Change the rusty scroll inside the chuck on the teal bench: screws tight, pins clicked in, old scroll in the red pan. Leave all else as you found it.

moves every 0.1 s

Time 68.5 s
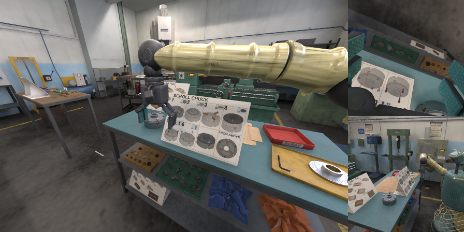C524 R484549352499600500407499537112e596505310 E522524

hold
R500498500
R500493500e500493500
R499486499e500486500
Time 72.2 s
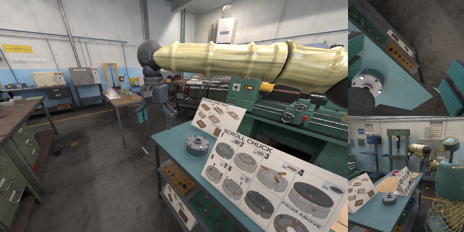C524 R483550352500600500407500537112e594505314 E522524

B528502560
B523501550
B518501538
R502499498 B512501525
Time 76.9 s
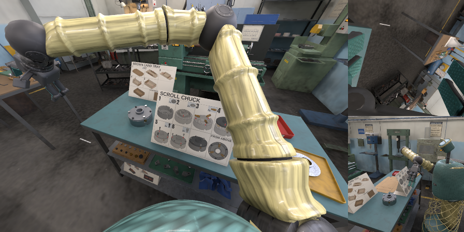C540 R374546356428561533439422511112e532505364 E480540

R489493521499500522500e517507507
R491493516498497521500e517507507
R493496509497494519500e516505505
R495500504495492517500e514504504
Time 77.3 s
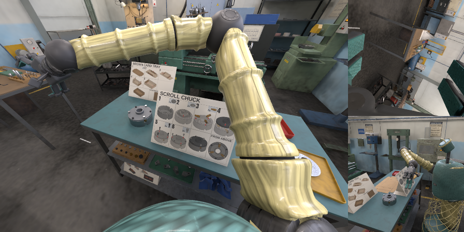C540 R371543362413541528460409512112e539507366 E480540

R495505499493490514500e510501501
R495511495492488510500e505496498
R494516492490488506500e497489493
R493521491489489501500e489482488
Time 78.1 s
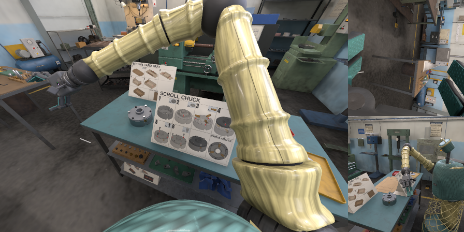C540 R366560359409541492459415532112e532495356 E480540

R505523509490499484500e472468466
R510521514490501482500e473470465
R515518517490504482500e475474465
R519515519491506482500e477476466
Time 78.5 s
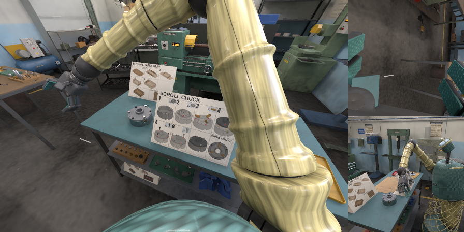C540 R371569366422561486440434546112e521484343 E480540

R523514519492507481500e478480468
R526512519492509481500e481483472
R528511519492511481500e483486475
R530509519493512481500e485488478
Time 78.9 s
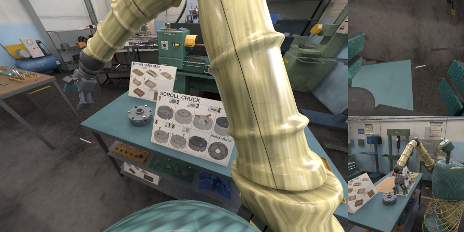C540 R381573373437576487433455559112e514477331 E480540

R531508518494513482500e486491481
R531507517495513482500e488492482
R531507515495514483500e489494485
R531505515496515484500e490495486
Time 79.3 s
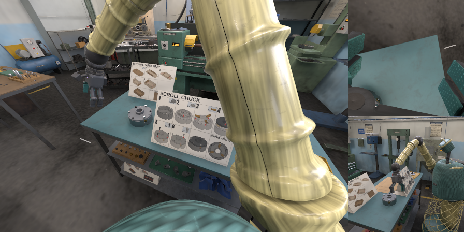C540 R396577382458590490440480577112e510473325 E480540

R530503515497514485500e491496488
R530502514498514486500e492497489
R528501513498514487500e492497490
R527500511499513487500e492497491
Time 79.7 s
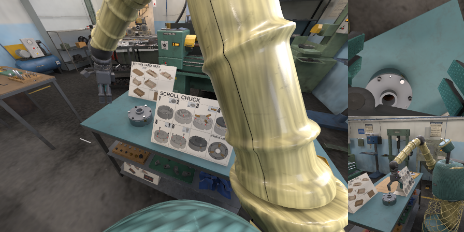C540 R409577388475597494455494589112e507472320 E480540

R525498511500512488500e493497492
R523498510500512489500e494498493
R521498508500511491500e495499493
R519498507501510492500e495499494
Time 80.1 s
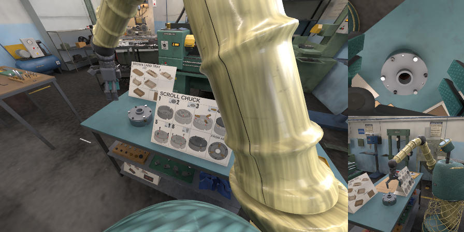C540 R420576392489599497471499596112e505470317 E480540

R517497506501508493500e496499495
R514496506501507494500e496499496
R512497505501507495500e496500497
R509498504501505495500e497500497
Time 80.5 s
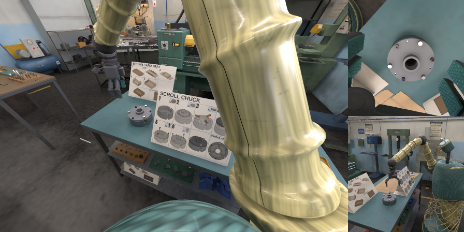C540 R426574395497600500482500598112e504470315 E480540

R506498502501503497500
R503499501500502498500
R502500500
hold
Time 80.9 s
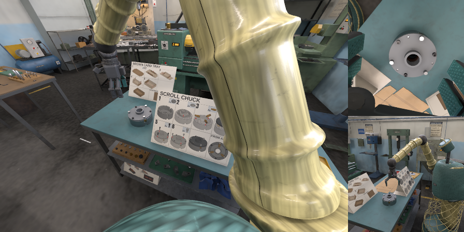C540 R427574395500600500484500599112e503470315 E480540

hold
hold
R502510499500500500460
R505522497500500500460
R508536496500499500460
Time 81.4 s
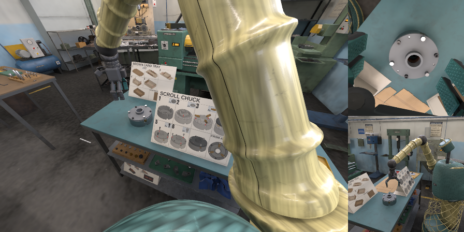C540 R428579395500600500484500599099e503470315 E480540

R510544495501499500460e498506510
R511547495501499500460
R511546495500499500467
R509538495
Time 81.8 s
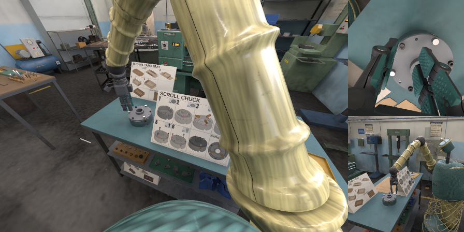C540 R432596393500600500483500599034e501474320 E480540

R506527496
R503514498
hold
hold
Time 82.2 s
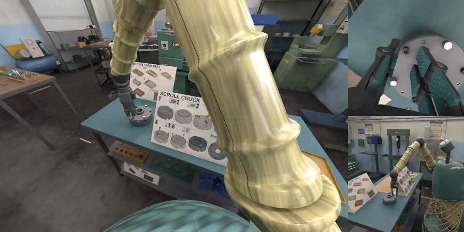C540 R434606392500600500483500598026e499476322 E480540

hold
hold
R500508500500500500494
R500517500
R500521500e497509509
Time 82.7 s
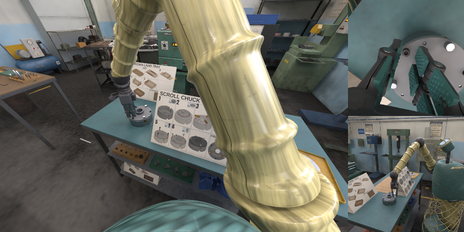C540 R434610392500600500483500598020e498477323 E480540

R499519500
R500511499
R500503499501497500487
R500500500500485500500
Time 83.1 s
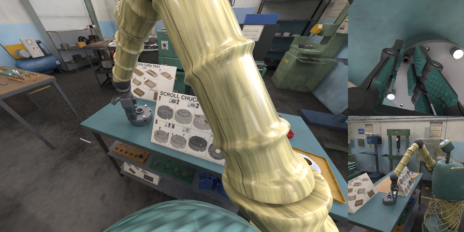C540 R434615392500600500481500598009e497479325 E480540

R500499500500470500500
R499500500500455501497e529504525
R499500500500445501500
R499499500500441500500e536511532
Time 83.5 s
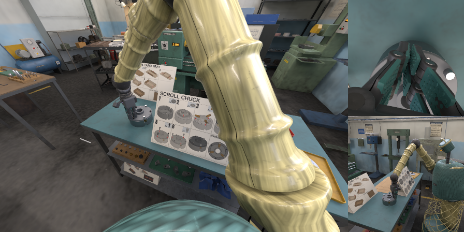C540 R434615392500600501436500577004e507481334 E480540

R499499499499440500500
R499499499499440501500
R499499499499440501500e535519532
R499499499500441501500
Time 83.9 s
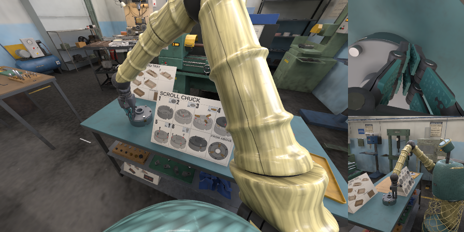C540 R434615392500600501400501499004e521488347 E480540

R499499499499440501500e531523529
R498499499499439500500e529526528
R498499499499440500500
R498499499500441501500e524526524
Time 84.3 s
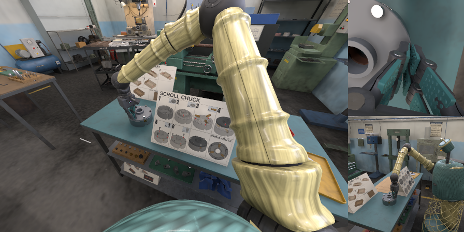C540 R434615392501600501448501415004e533497358 E480540

R498499499499443501500
R498499499499443501500e520526520
R498498499499443501500
R498498499500444501500e516524516
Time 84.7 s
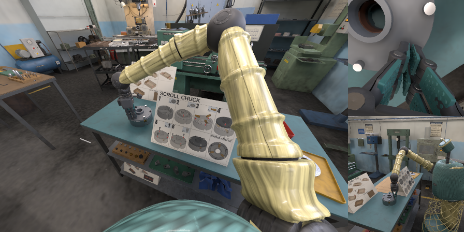C540 R434615392501600500529500404004e541508366 E480540

R498498499500445501500
R498498499500446501500e513523513
R498498499500445501500
R498498499499445501500e510521511
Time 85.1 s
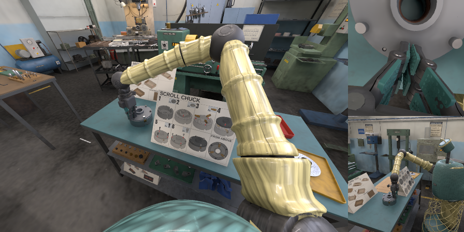C540 R435615392500600501590500457004e546517371 E480540

R498498499500446500500
R498498499500446500500e508520509
R498498499500446501500
R498498500499447501500e507519508
